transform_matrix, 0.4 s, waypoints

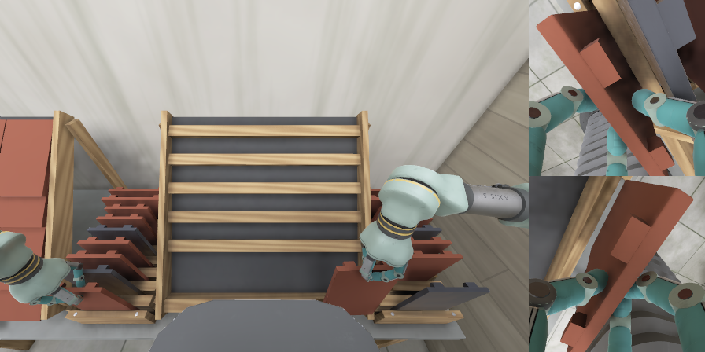R 284 -251 1072, -19 0 -98, -98 0 19, 5, tips 0 -16 146, 7 6 143, -3 6 145. L 271 520 962, 0 0 -100, 100 0 0, 29, tips 0 23 147, 20 -11 147, -20 -11 146. Base. Head 0 42. Camera 108 1 1541, 74 0 -67, 0 -100 0
right matrix: 0.003 -0.982 -0.191 0.284 -1.000 -0.002 -0.004 -0.251 0.004 0.191 -0.982 1.072; gripper: 0.005; thumb: 0.000 -0.016 0.146; index: 0.007 0.006 0.143; middle: -0.003 0.006 0.145
left matrix: 0.003 1.000 -0.004 0.271 1.000 -0.003 -0.002 0.520 -0.002 -0.004 -1.000 0.962; gripper: 0.029; thumb: 0.000 0.023 0.147; index: 0.020 -0.011 0.147; middle: -0.020 -0.011 0.146
base: 0.000 0.000 0.000
head: 0.002 0.734

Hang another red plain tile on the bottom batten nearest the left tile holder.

right matrix: 0.003 -0.979 -0.206 0.282 -1.000 -0.003 -0.002 -0.248 0.001 0.206 -0.979 1.048; gripper: 0.025; thumb: 0.000 0.012 0.129; index: -0.018 -0.010 0.121; middle: 0.025 -0.015 0.116
left matrix: 0.003 1.000 -0.005 0.271 1.000 -0.003 -0.002 0.520 -0.002 -0.005 -1.000 0.962; gripper: 0.030; index: 0.020 -0.011 0.146
head: 0.003 0.734
